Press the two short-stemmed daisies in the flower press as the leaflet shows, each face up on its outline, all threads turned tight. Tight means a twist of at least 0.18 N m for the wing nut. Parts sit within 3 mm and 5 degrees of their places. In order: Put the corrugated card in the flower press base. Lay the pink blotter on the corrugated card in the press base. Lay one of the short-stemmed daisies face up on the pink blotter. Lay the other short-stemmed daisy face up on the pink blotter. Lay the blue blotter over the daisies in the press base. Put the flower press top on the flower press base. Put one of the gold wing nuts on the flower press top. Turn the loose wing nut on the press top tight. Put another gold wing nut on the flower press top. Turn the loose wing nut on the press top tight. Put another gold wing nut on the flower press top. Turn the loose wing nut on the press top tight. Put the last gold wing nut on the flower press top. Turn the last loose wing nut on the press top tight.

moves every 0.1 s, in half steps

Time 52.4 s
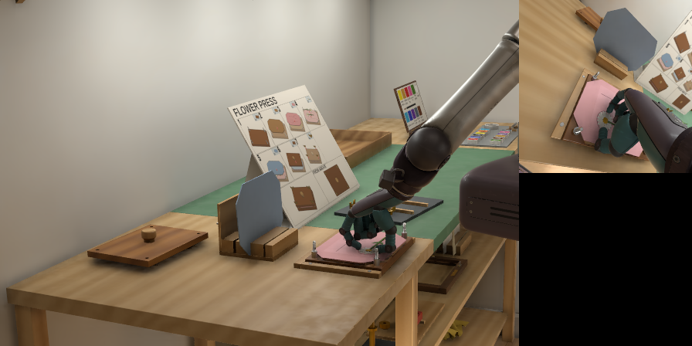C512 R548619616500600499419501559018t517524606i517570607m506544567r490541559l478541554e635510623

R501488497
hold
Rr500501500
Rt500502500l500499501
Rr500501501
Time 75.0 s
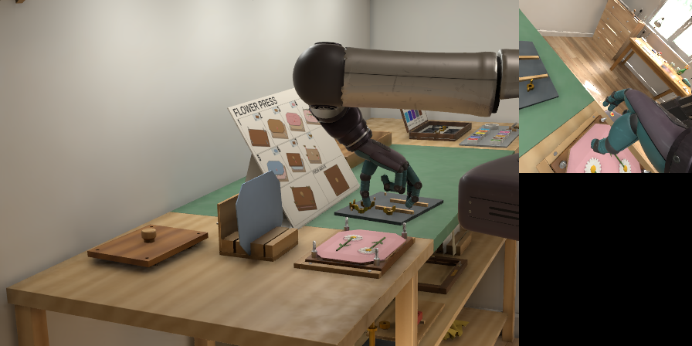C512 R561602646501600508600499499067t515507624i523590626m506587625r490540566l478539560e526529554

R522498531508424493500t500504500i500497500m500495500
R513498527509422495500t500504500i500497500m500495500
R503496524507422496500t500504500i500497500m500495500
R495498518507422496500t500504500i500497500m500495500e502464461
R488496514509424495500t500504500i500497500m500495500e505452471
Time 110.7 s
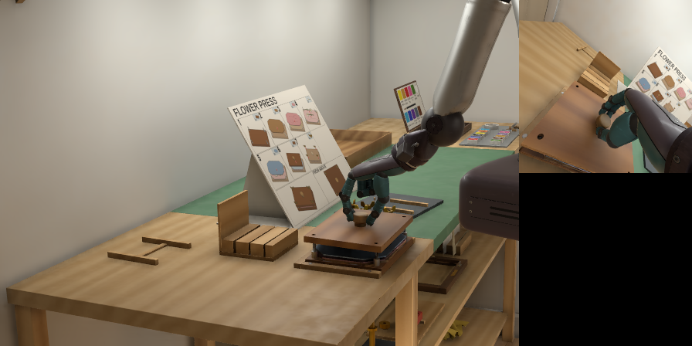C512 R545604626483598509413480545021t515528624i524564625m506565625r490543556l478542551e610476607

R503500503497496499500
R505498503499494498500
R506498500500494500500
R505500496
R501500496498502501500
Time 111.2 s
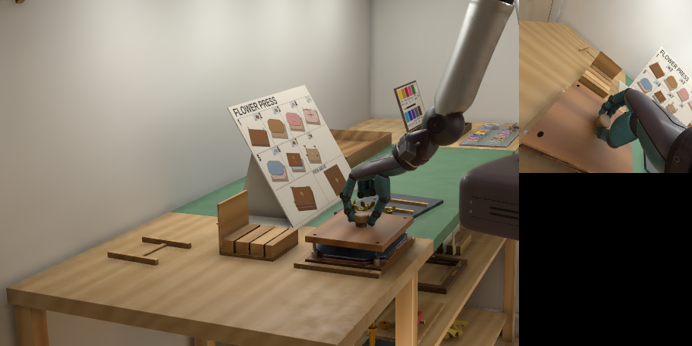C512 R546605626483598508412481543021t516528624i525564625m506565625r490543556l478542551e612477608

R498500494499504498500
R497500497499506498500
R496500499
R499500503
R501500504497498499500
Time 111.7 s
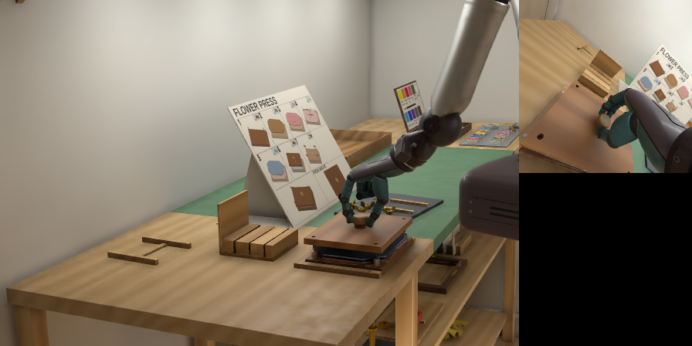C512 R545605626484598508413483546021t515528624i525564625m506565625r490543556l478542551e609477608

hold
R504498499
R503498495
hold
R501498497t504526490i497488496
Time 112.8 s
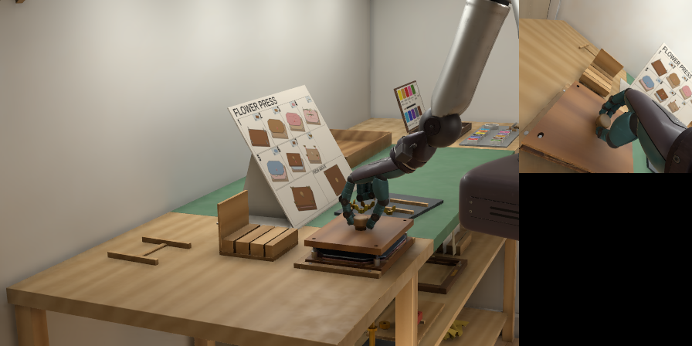C512 R546606626485599506412484545021t515529624i524564625m506565625r490543556l478542551e610478608

R502510499
R502512499
R501510497
R501508497
R501506497
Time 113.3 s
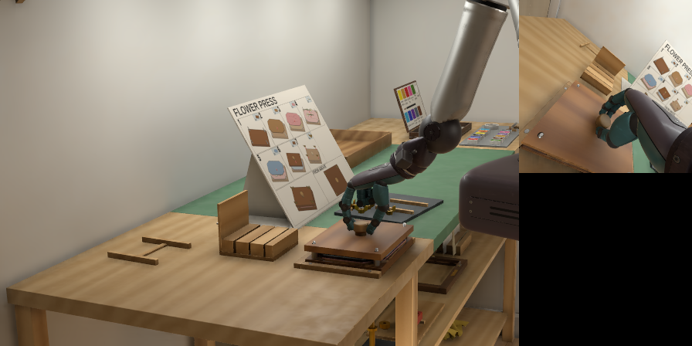C512 R546609626485599506412483545021t515529624i524564625m506565625r490543556l478542551e609480610

R502502499
hold
Rt503527490i498487496
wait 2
R502502499t501514496i499493498m500494498
Rt500499500i499500500m500499500
Rt500498500i500502500m500502500
Rt500496500i500504500m500504500
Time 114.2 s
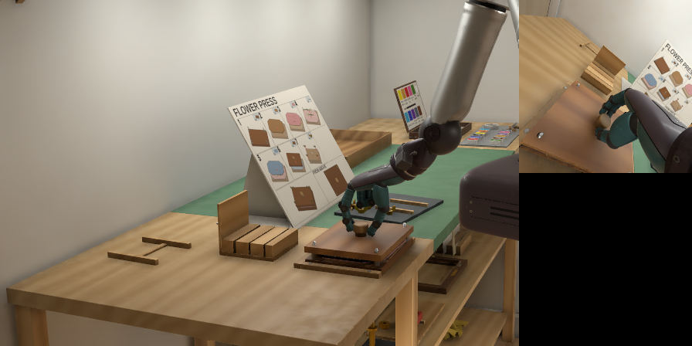C512 R546609626485599507412483545026t516526624i524567625m506567625r490543556l478542551e609480611

R501500497t500494500i500506500m500507500r500499502l500499501
Rt500494500i500506500m500506500r501497503l501497503
Rt499494500i500503500m500503500r500498506l500499504
Rr500499504l500499503
R502482499t499496501m500499500r500500503l500501504
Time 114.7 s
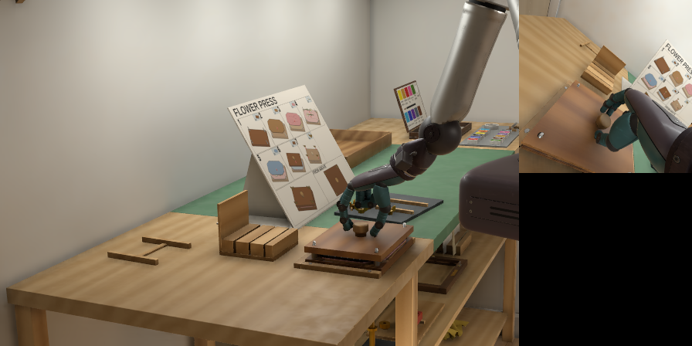C512 R546609626485599506412484545037t515521624i524572625m506573625r490540561l478540555e609480611

R502448499r500500502l501499504
R502436499t500500501r500500502l501499504
R501450497t500503500r500500502
Rr500500502
Rr500500502
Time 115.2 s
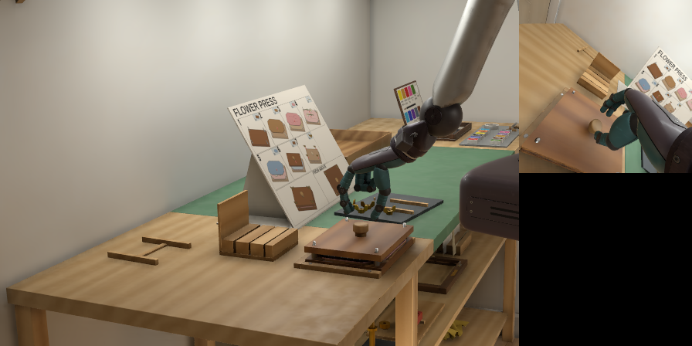C512 R546601626485599506412484545037t515521625i524572625m506572625r490540565l479539559e612474605

hold
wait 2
Rt500497500i499505501m500496498
Rt500487501i497516502m499483487
Rt500476500i494526500m499473469
Rt500472498i493525497m500477460
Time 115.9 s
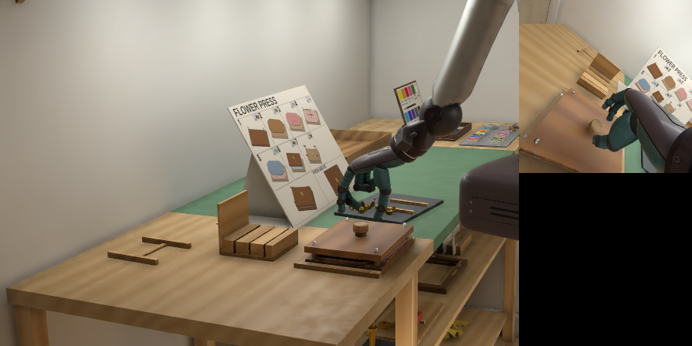C512 R546601626485599506412484545048t515508626i521589627m505554610r490540566l479539560e612474605

Rt500479497i494517496m501489468
Rm501497483
hold
Rm500501495
hold
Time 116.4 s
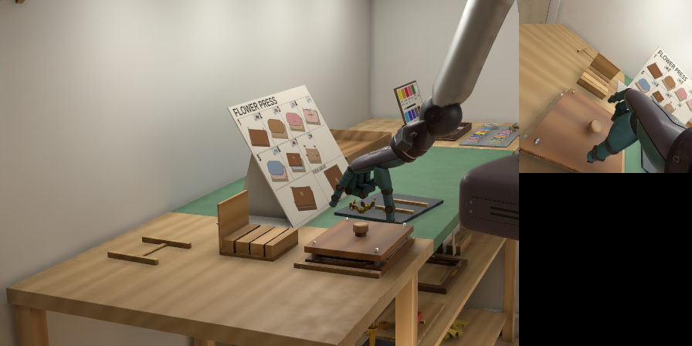C512 R546601626485599506412484545071t515488623i515606623m506543576r490540566l479539560e612474605

R502496499t500509502i500492502m500501498
R506488511500502500500t500518502i500482502
R511478528500508500500i500483501
R523482566500518500500t500511500i500488500
R536492600499530498500t500510500i500489500
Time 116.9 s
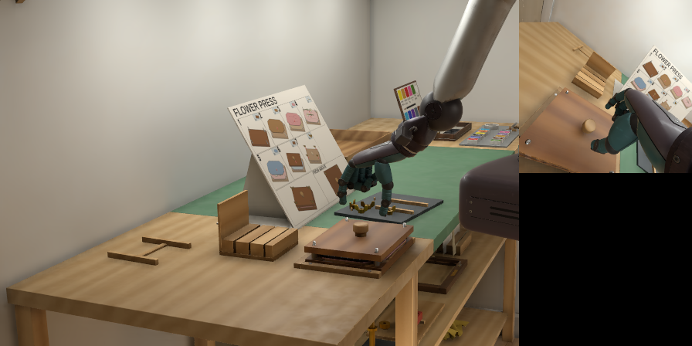C512 R547599631485599507414484548045t515505625i515587625m506544574r490540566l479539560e614472603

R544502627499536496500t500512500i500487500
R549508635497540497500t500511500i500488500
R552514639497540497500t500509500i500488500
R554520636499542498500t500509500i500488500
R554526636499542496500t500509500i500489500
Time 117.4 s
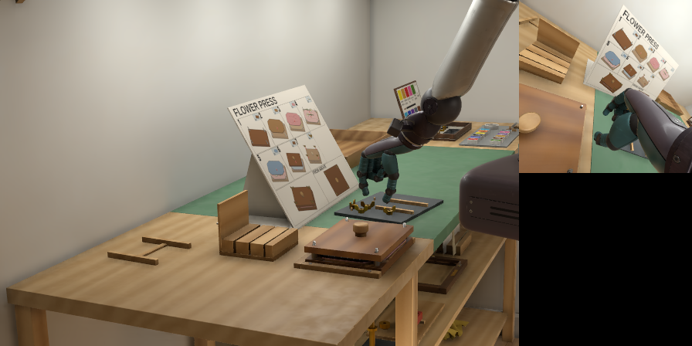C512 R557601658489599508430487570020t514520625i515568626m506544574r490540566l479539560e616477608

R552532632499540496500t500511500i500494500
R551534629499540496500t501504499i501494499
R551534622501538497500t502516495i503483494m500500498r500501498l500500498
R543532602501532497500t501503499i501496499m500500499r500501500l501500500
R533528578501524497500t501512497i502491497m500500498r500500499l500500499
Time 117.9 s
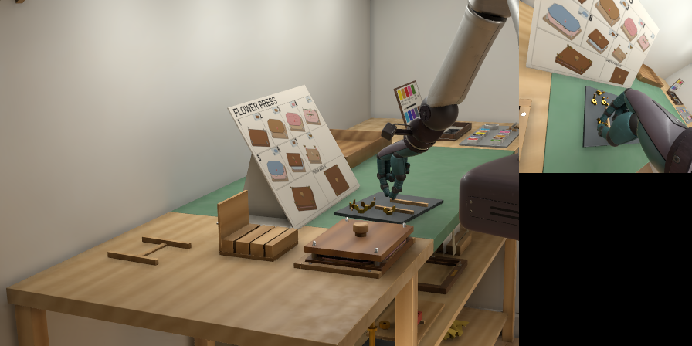C512 R567608685494599509452489587000t516536622i517551622m506544573r490541565l479539559e611486615

R522520550501516497500t501517494i502486494m500500497r500500497l500500498
R513512529501510497500t500497501i499505501m500500501r500500501l500500501
Rt499493503i498511504
R501502504500502500500i498511503r500500502
Rr500500501
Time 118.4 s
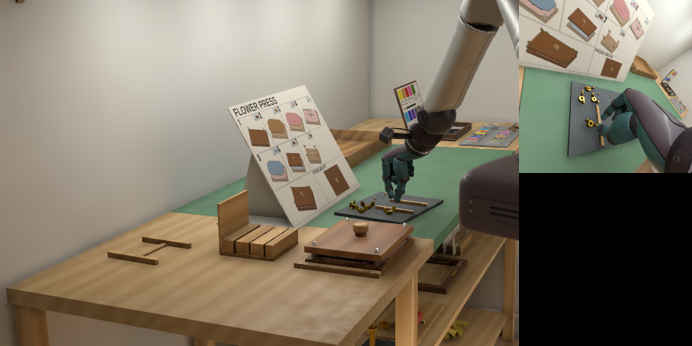C512 R570611692496599510458489590003t515533624i516559625m506544574r490540566l479539560e608490617

Rt500499500
R501498497
hold
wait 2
R501512497500498500500
R501526497500496500500
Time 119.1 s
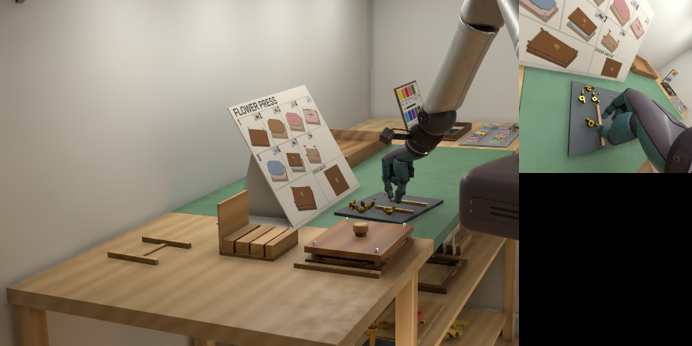C512 R570612692495599509458489590005t515532624i515561625m506544574r490540566l479539560e608490618

R501534497
R499532498
R499520498
hold
R501502497
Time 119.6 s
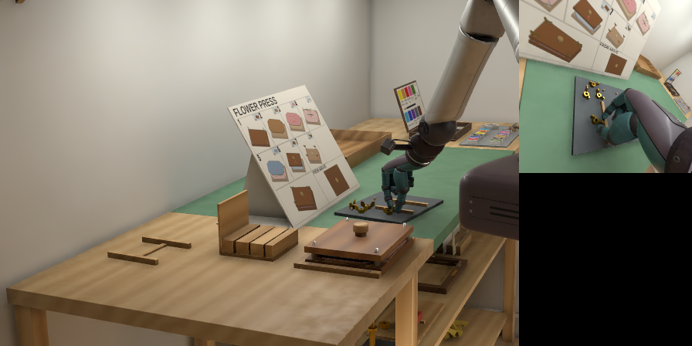C512 R570617692495599509457489590005t515532624i515561625m506544574r490540566l479539560e609495620

Rt500505500i501496500
hold
Ri501495500
Rt500504500i500495500
Rt500504500i500496500
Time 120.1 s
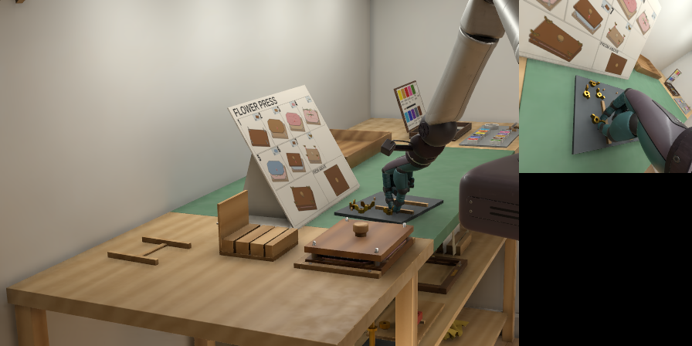C512 R570617692495599509457489590000t515538624i516556626m506544574r490540566l479539560e609495620

Rt500504500i500495500
Rt500500499
Rt500504498i501494498m500500499r500500499l500500499
Rt501509497i502491496m500500497r500500497l501500497
Ri501493497
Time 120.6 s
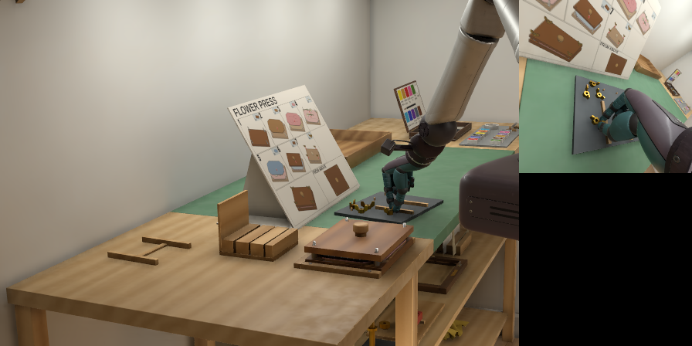C512 R570617692495599509457489590000t515539624i517553625m506544572r490540564l479539558e609495620

Rt501510497i501493497m500500497r500500497l501500497
Ri501492497m500500497r500500497l501500497
Rt501508497m500500497r500500497
R499494498m500500497r500500497l500500498
R499490498t501508498m500500497r500500497l500500498
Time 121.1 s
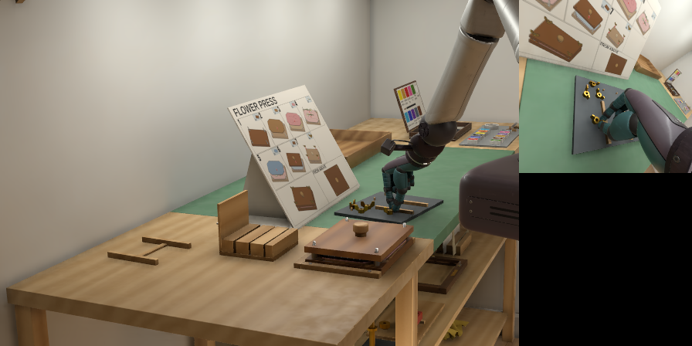C512 R570617692495599509457489590000t515540624i516554625m506544567r491540560l479539554e609495620

R495472485500496500500
R490448461500486500500m500500497r500501498l500501498
R481432426502474499500
R471434388500460500500
R462444359500452500500m500501498r499501499l500501499
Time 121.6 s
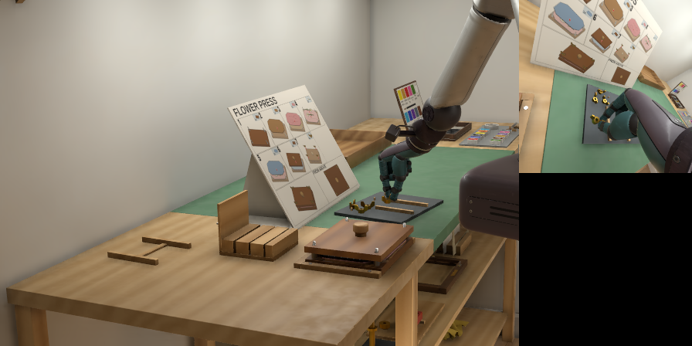C512 R567607679494599509443489582000t515540624i516554625m506544564r491541557l479540552e615486615

R457452346500446500500
R458458339500444500500
R459468337498444501500r500501499l500501499
R462476334498442501500
R464484333498442501500
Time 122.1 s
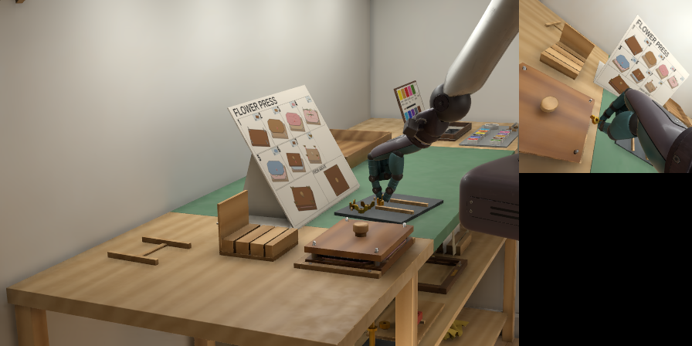C512 R558600646492599506416490554000t515540624i516554625m506545563r490542556l478542551e628478607

R466486332498442501500
R466488332498442501500
R468490332498444501500
R471492335498446501500
R477500362499454503500
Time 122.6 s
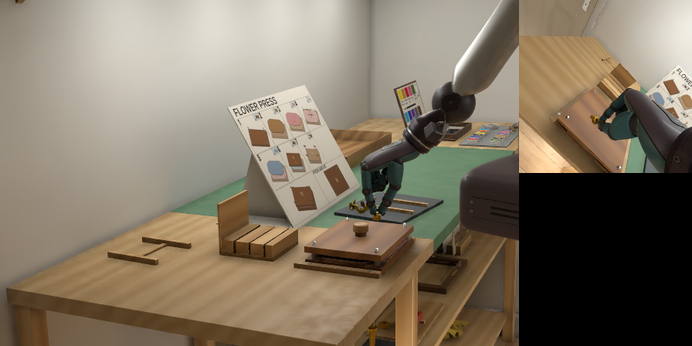C512 R552597613490599502402490517000t515540624i516554625m506545563r490542556l478542550e634476604

R485514406499468503500
R493522450
R498526480
R500520494
hold
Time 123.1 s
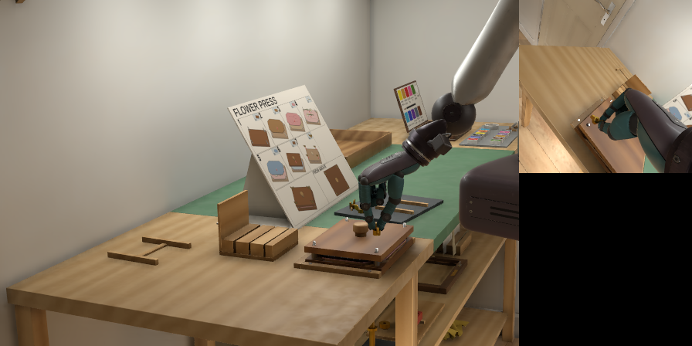C512 R550601604489599501401489507000t515540624i516554625m506545563r490542556l478542550e630478607

R501506497
hold
hold
hold
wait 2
R501514504487500498500
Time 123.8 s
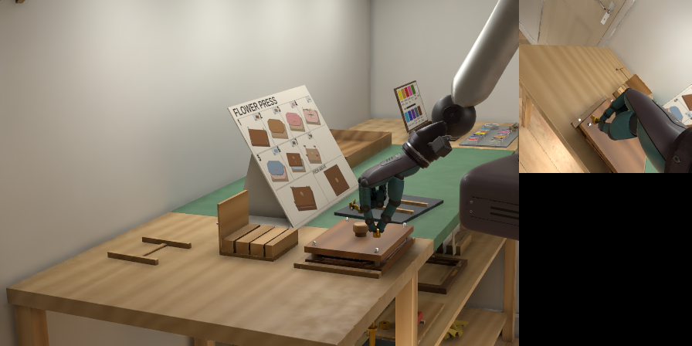C512 R550602604489599501401489507000t515540624i516554625m506545563r490542556l478542550e629479607

R501526510476500497500
R501532516470500499500e648664550
R504528518473500500500e632664534
R501520510482500502500e587620516
R501512502490500501500t502508497r500501500e540566506
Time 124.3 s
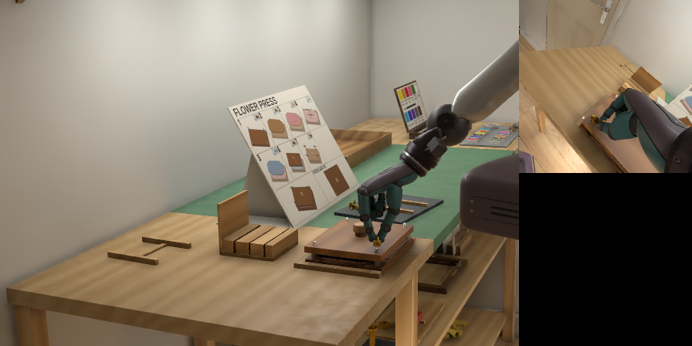C512 R550608606490598484401491508000t515540624i516554625m506545563r490542556l478542550e652505615

R499506496
R500504494
R499502492
R501502491
R501500489510500499500
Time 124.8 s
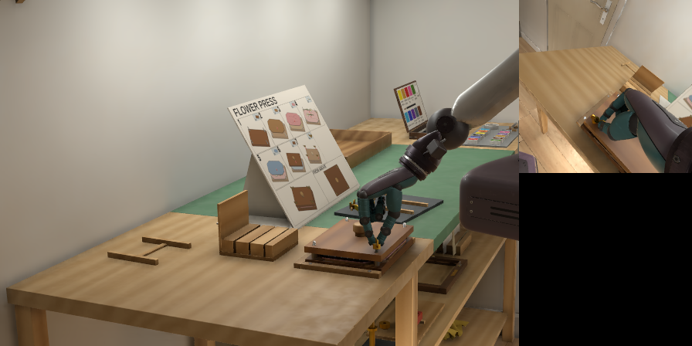C512 R550609605490598482401491509000t515540624i516554625m506545563r490543556l478542550e652507615

R502500487523500499500
R500498485529498499500
R499496490530500501500
R501496496521500502500
hold
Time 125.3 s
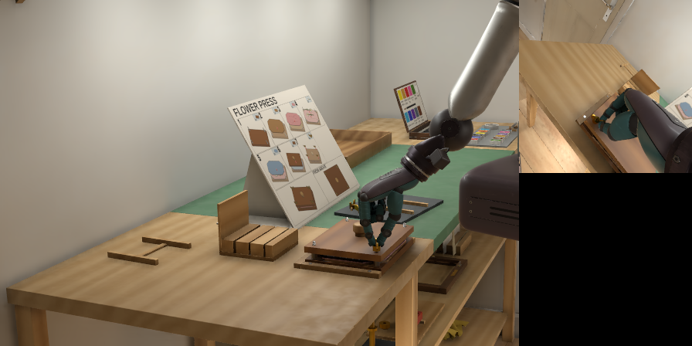C512 R550609604490599498401490507000t515540624i516554625m506545563r490543556l478542550e626483612

R502498499506500500500
hold
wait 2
Rt501507498i501493498
Rt501503499i501497499
Rt500499500i500501500
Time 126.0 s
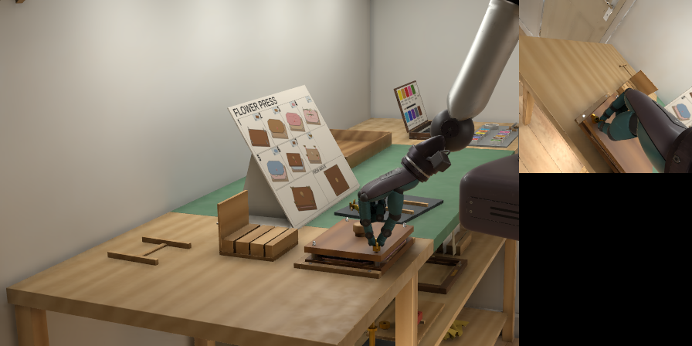C512 R550609604490599501401490507000t516540624i517554626m506545563r490543556l478542550e622482611

Rt500497500i500503500
Rt500495500i499505500
Rt500492500i499508499m500499504r500498503l500499503
Rt500494500i499506500r500497504
Rm500499508r500500505l501498506
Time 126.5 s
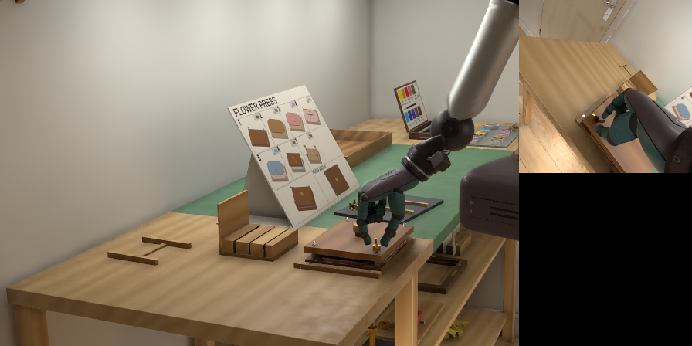C512 R550609604490599501401490507006t515532624i516562625m506544566r490541559l478541553e622482611

Rm500500505r500499503l500499503
Rm500501504
Rm500500502r500500502l500500502
Rm500500502r500500502
Rm500500502
Rr500500502l500500502
Rm500500502r500500502
R499500492496500499500i500497499r500500502l501500502
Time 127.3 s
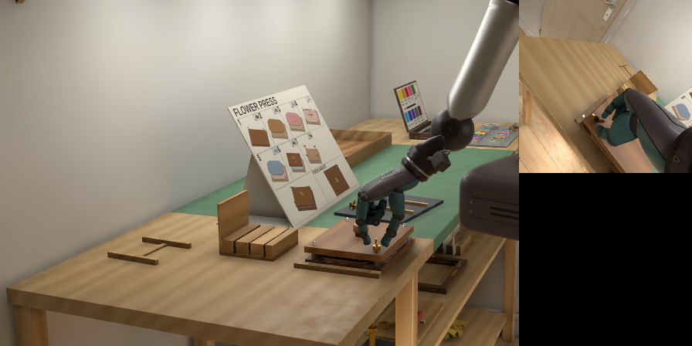C512 R550609604490599501401490507007t516531624i515563626m507544574r490541565l478539559e622482611

R497498478481500493500t500505499i501493498m500499499r499500500l501500500
R492496467474500489500r500500499l501500499
R482496462479500486500t500503500i500498500m500500499
R469496468489498485500t500499500i499504501m500500501r500500501l500499500
R452500486t500497501i499505502l500500501
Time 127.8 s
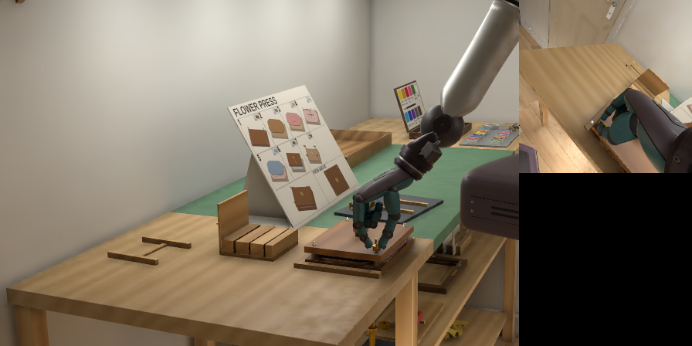C512 R548608598497599489400498507003t515533624i516558625m507543573r490540565l479539559e624484613

R450500507i499504501l500500501
R465500522
R486494517507488502500t500505499
R509482489522460503500t499506499
R529472466537430505500t497506499
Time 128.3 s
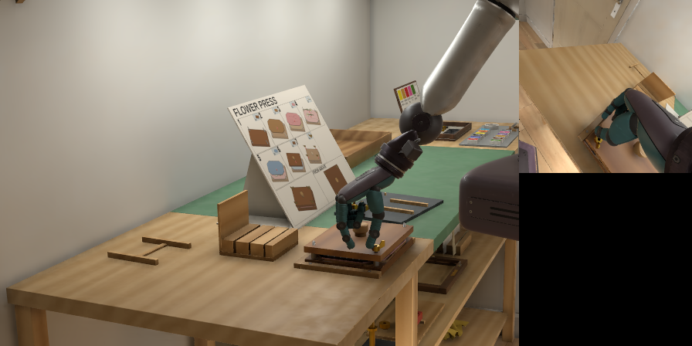C512 R542608599500600491400500500008t517530625i515562626m507543574r490541566l479539560e621485614

R551470463547412510500t497504499
R560476479548406514500t499500500
R550488513545408522500
R530500537540410527500t500498500
R510512537536410533500
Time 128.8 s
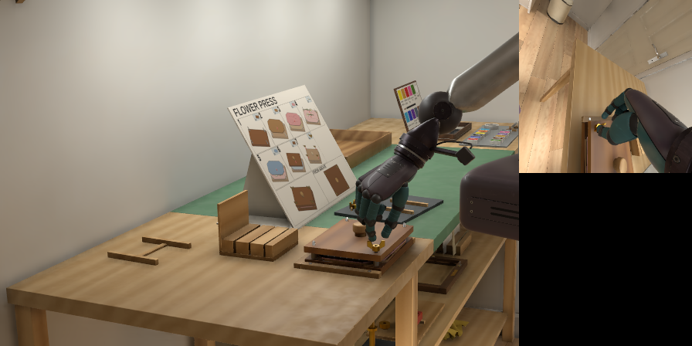C512 R551604598485597520420500440005t515532624i515562626m507543574r490541566l479539560e654509615

R497520518532412536500t500501500i500498500
R492526501514458519500i500499500e529596497
R494530494496518493500e467484517
R494522495476568472500e426386530
R491506499464592465500e397338526
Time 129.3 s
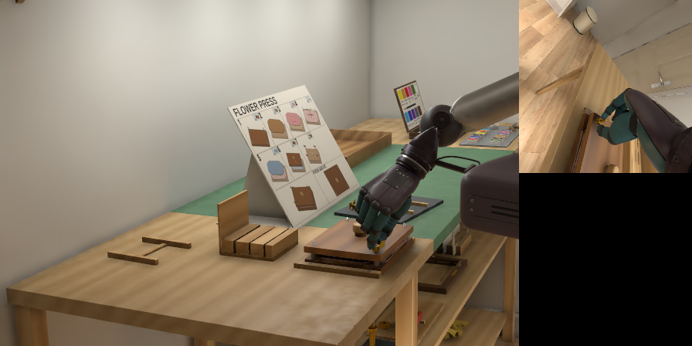C512 R550609601475594523432500427004t515533624i515561626m507543574r490541566l479539560e659524616

R491492505455602470500e387332508
R492490509448606476500e387344494
R497492509445606484500
R500496506445606492500t501498500i500500499
R496498495453588498500
